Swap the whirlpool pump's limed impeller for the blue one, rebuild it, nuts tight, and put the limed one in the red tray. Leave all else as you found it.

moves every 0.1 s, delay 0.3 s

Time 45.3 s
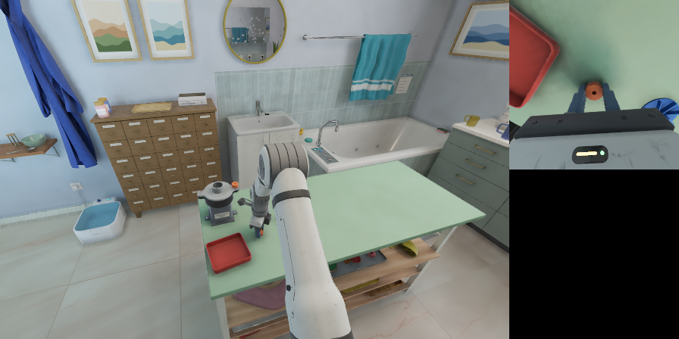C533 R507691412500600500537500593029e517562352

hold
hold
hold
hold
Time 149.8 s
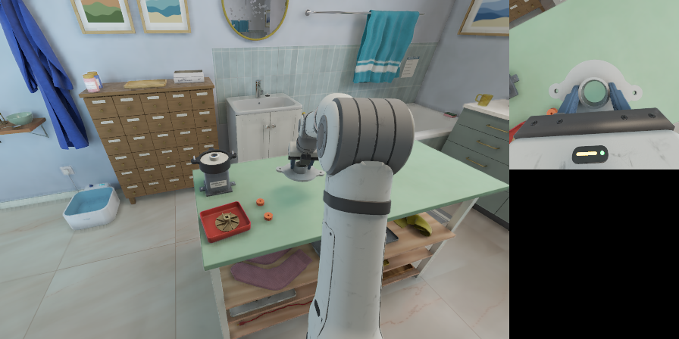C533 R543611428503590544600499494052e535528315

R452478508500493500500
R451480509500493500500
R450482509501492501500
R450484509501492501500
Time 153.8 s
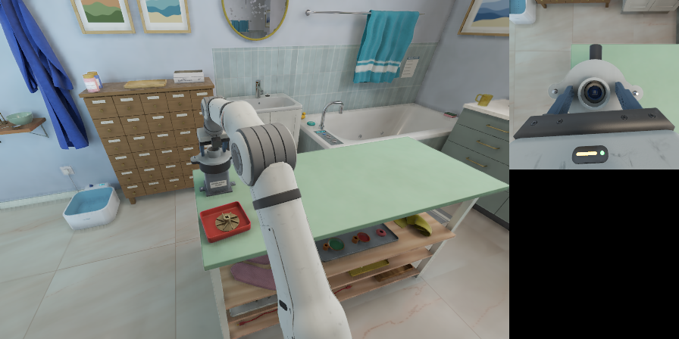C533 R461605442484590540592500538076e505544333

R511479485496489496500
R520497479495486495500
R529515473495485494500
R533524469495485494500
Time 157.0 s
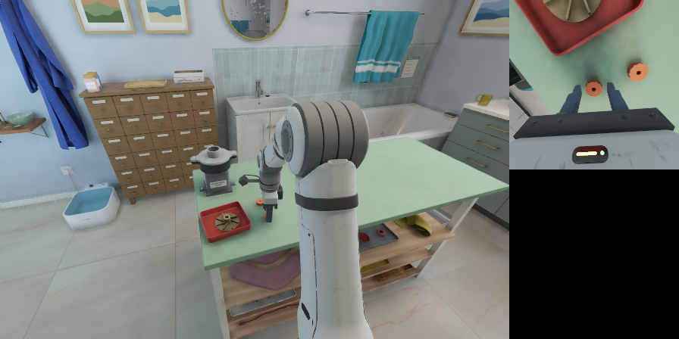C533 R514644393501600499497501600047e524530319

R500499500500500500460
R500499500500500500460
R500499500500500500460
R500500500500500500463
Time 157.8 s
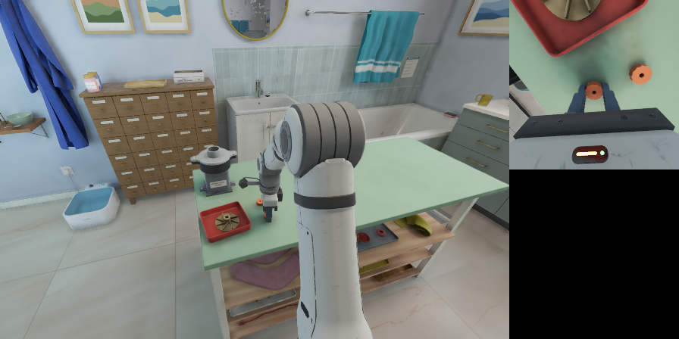C533 R514645393501600499496501600029e524531319

R500499500
R500495500e500495499
R500488500e500488500
R500482500e500482500
R500478500e500479499
R500474500e501478497
R500476499e501479498
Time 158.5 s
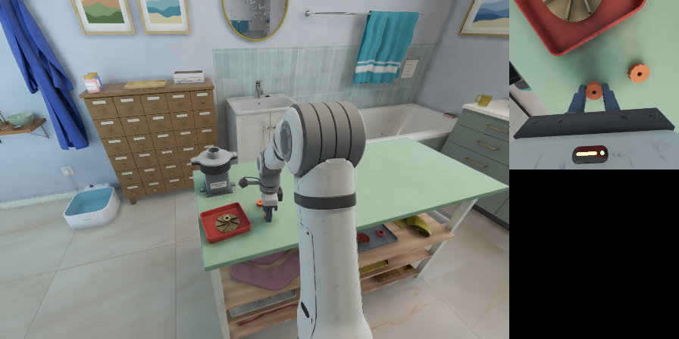C533 R514645393501600499496501600029e524531319

R500480499e500480500
R500481500e500480500
R500479500e500480500
R500480500e500480500
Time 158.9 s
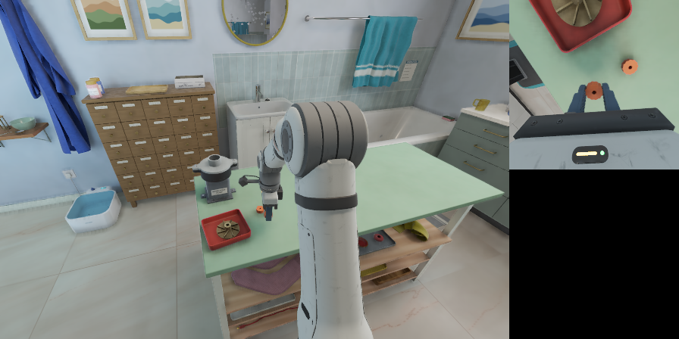C533 R514643393501600499496501600029e524530318

R500480500e500480500
R500480500e500480500
R500481500e500480500
R500481500e500480501
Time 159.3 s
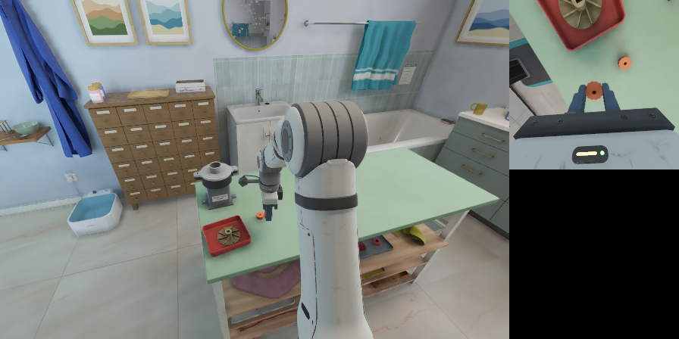C533 R514643393501600499496501600029e524530318

R500480500e500479500
R500478500e500479500
R500478500e500479499
R500480500e500480500
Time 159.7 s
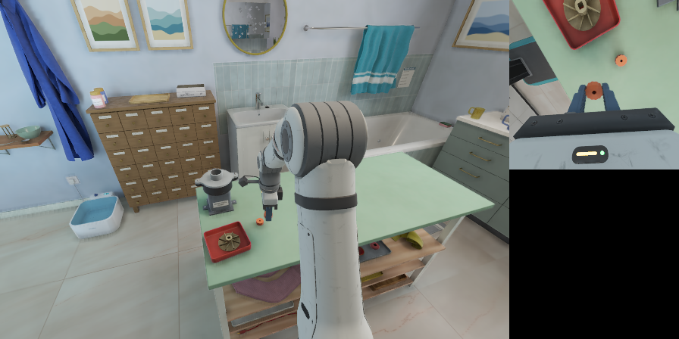C533 R514644393501600499496501600029e524530318

R500481500e500480500
R500484500e500481502
R500489500e500484503
R500495500e500491502
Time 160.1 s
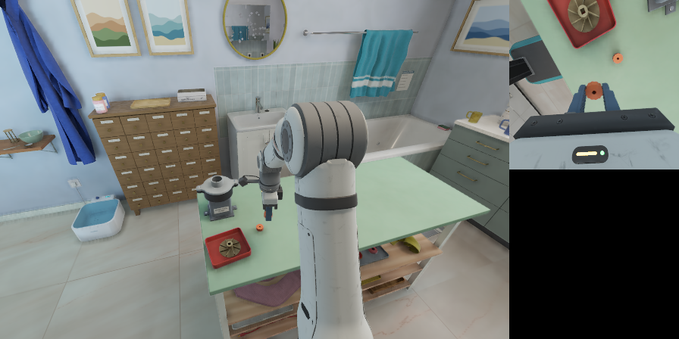C533 R514643393501600499496501600029e524529318

hold
hold
hold
hold
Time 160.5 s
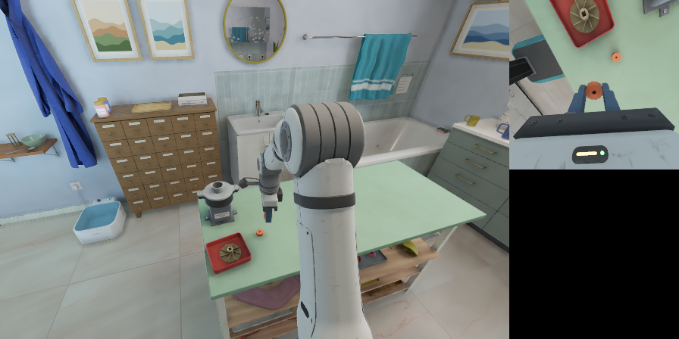C533 R514646393501600499496501600029e524531320

R498498504500497500500
R494498509500493500500
R490498514500488500500
R488498518500485501500
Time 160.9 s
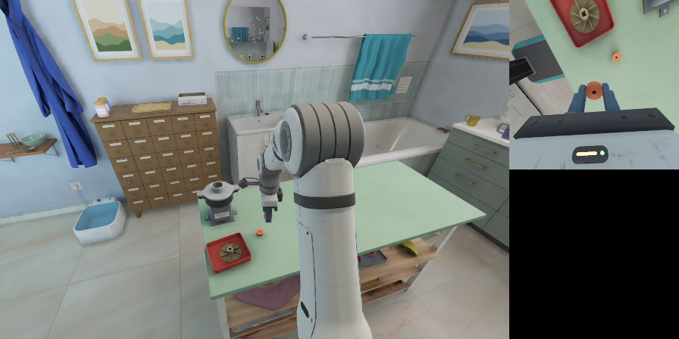C533 R514645393501600499496501600029e524531320

R486497521500483501500
R485497523500482500500
R485498524501482500500
R485498523500482500500
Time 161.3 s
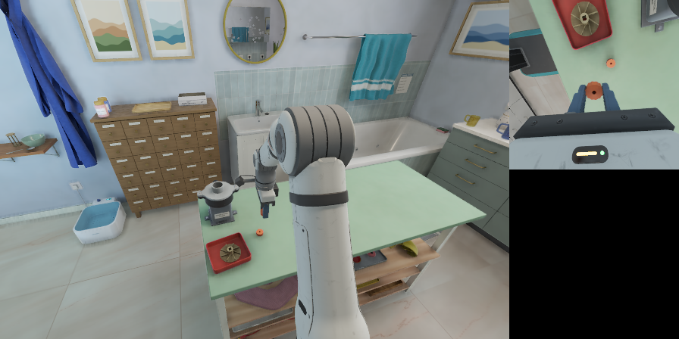C533 R510645399501600499480501598029e522533323

R485497523500482500500
R484497523500482500500
R484497523501481501500
R485497523501481501500
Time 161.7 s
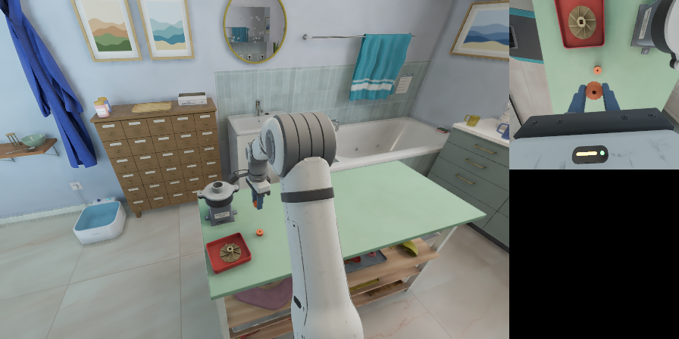C533 R504644409501600499454501589029e519538330

R486497523500482500500
R485497523500482500500
R484498523500482500500
R485497523500482500500
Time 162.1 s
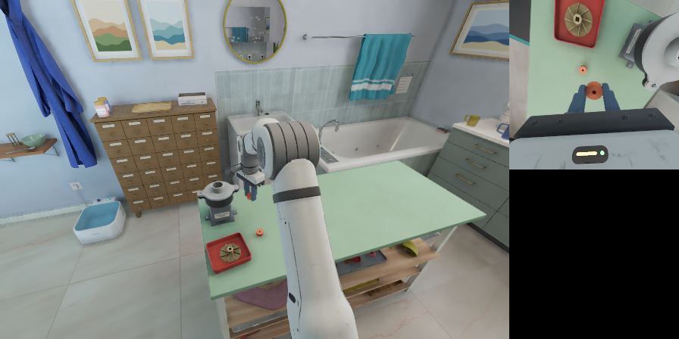C533 R496642420501600499428501570029e514547339

R485497523500482500500
R485497523501482501500
R485498523501481501500
R485498523500481500500
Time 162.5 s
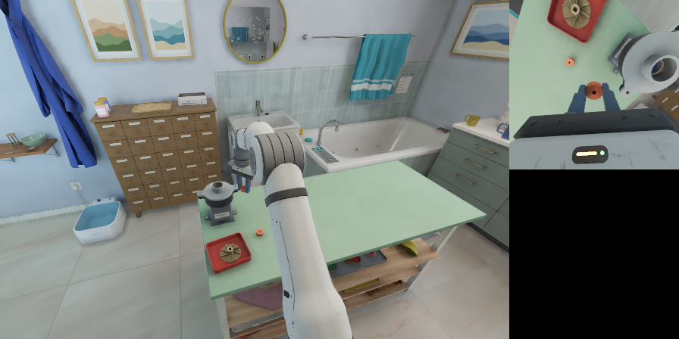C533 R490641429501600499414501551029e511553344

R485499522500482500500
R487502519500482500500
R492508512500483500500
R496514506501485500500
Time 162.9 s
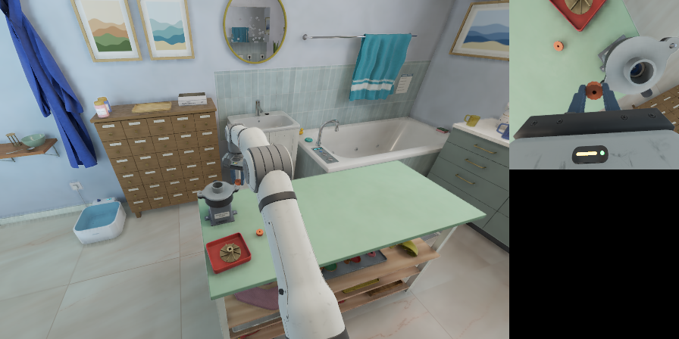C533 R484640440501600499403501524029e507565351

R499514502501489500500
R500510500500493500500
R501505500
hold
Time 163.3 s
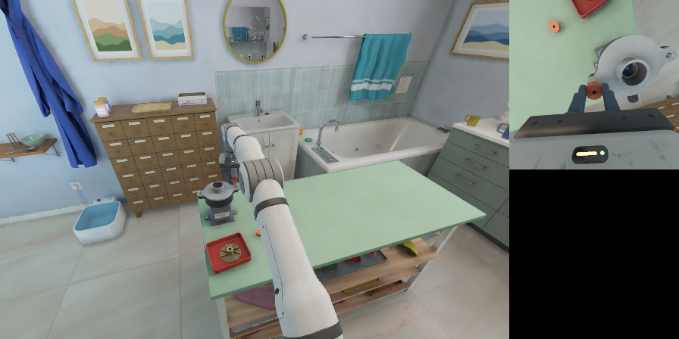C533 R480645445501600500400501497029e505576356

hold
hold
R500503501
R500505501
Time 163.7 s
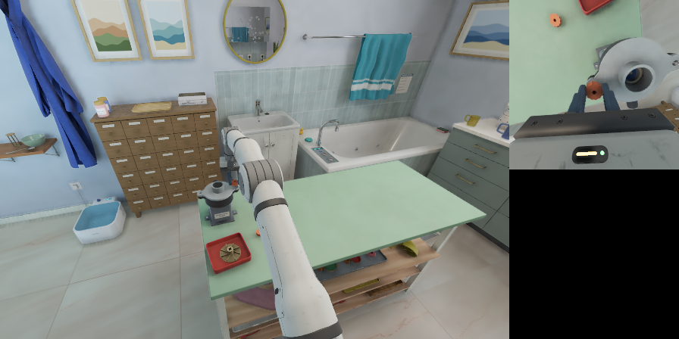C533 R480647445501600500400501492029e505576357

R500506501
R500506500
hold
hold
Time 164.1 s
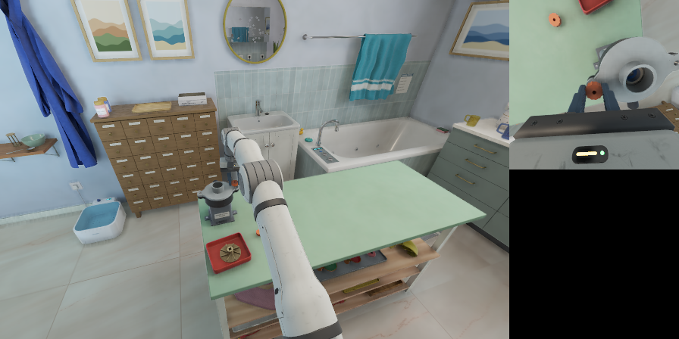C533 R480648446501600499400501492029e505577357

R500503500500523500500
R500503500500546500500
R500503500500555500500
R500503500500556500500
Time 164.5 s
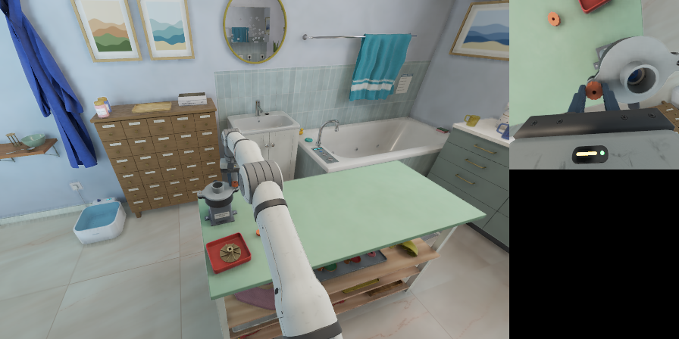C533 R480649446501600500400501493029e505578357

R500503500500556500500
R500503499500556500500
R500503499500556499500
R500503499500555499500
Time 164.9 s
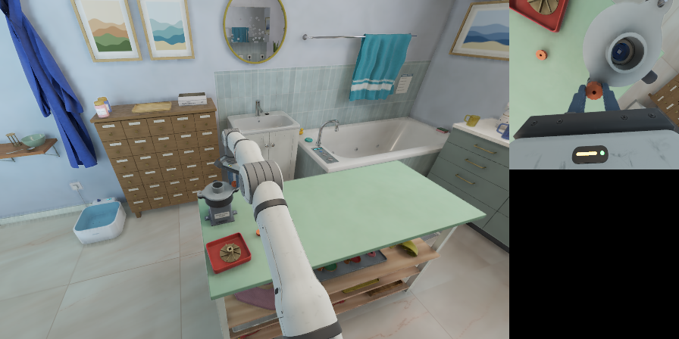C533 R480649446500600499422501563029e505578358

R500503499500556499500
R500503499500556499500
R500503499500556499500
R500503499500556499500
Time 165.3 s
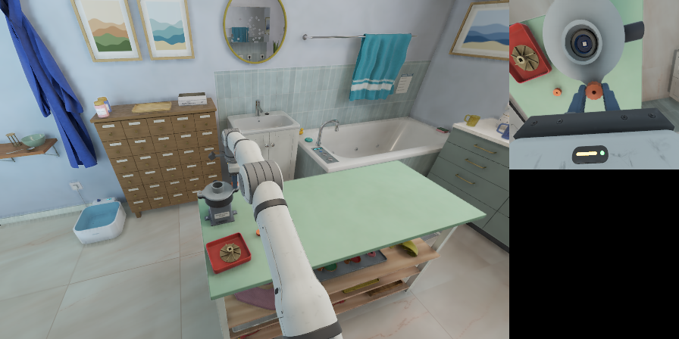C533 R480649446500600500504500600029e505578357

R500503499500556499500
R500503499500556499500
R500503499500556499500
R500503499500556499500
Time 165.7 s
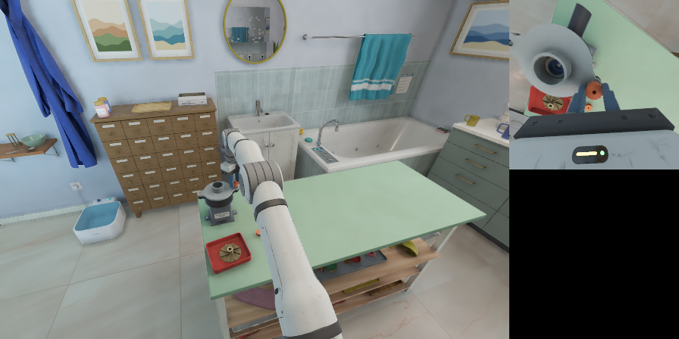C533 R480649446500600500570500572029e505578357

R500503499500556499500
R500503498500556499500
R500503498500556500500
R500503499499556500500
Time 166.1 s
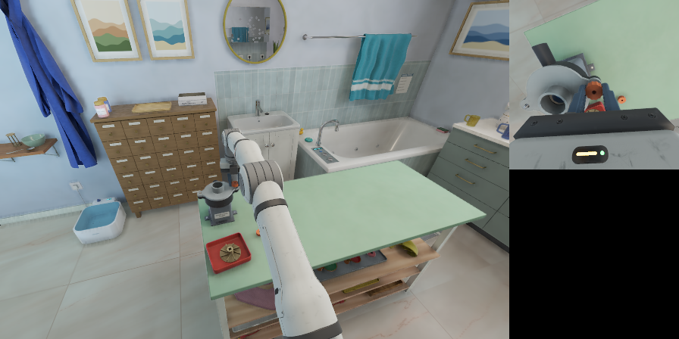C533 R480649446500600500600500496029e505578357

R499503499499556500500
R499503499500556500500
R499503499500556500500
R499503499499556500500
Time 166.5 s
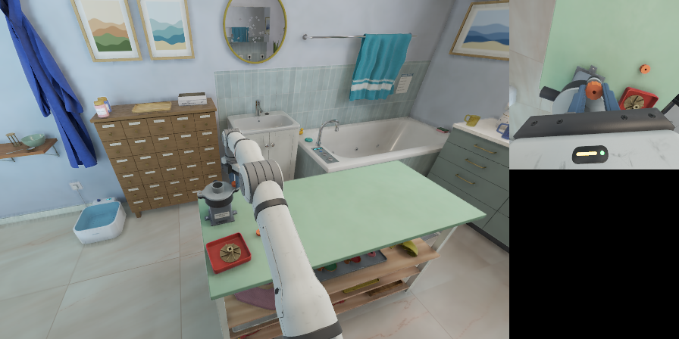C533 R480649446500600500556500417029e505578358

R499503499500555500500
R499503499500555500500
R499503499500556500500
R499503499500553500500
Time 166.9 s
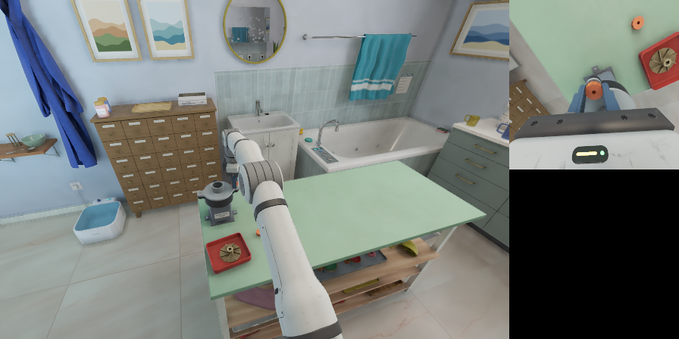C533 R480649446501600500486500401029e505578357

R499503499500533500500
R499503499500512500500
hold
hold
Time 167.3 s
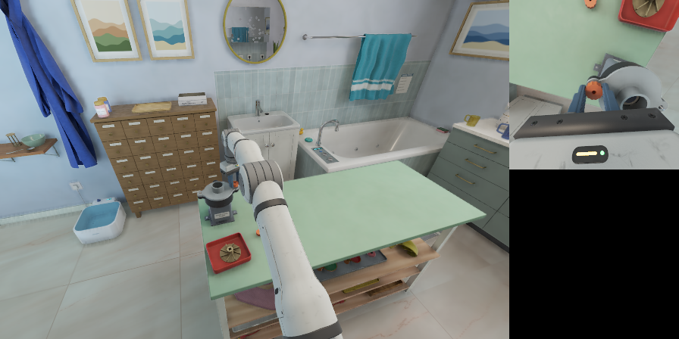C533 R480649446501600500418501442029e505577357

R500503499500500500513
hold
hold
hold
